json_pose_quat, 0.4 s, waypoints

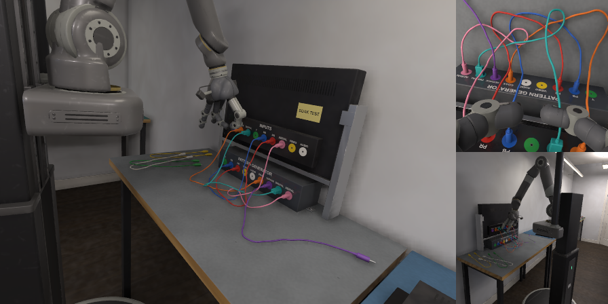R 475 124 227, 31 -7 -95, -26 95 -15, 17, tips 0 -21 158, 30 124 157, 0 19 160, -30 125 157. Base. Camera 93 -637 391, 43 85 -28, 90 -42 11
{"arm": {"position": [0.475, 0.124, 0.227], "rotation": [0.149, -0.141, 0.977, -0.057], "gripper": 0.017, "thumb": [0.000, -0.021, 0.158], "index": [0.030, 0.124, 0.157], "middle": [0.000, 0.019, 0.160], "ring": [-0.030, 0.125, 0.157]}, "base": [0.000, 0.000, 0.000]}

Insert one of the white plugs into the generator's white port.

{"arm": {"position": [0.452, 0.276, 0.170], "rotation": [0.136, -0.135, 0.981, 0.009], "gripper": 0.018, "thumb": [0.000, -0.022, 0.158], "index": [0.030, 0.125, 0.157]}}
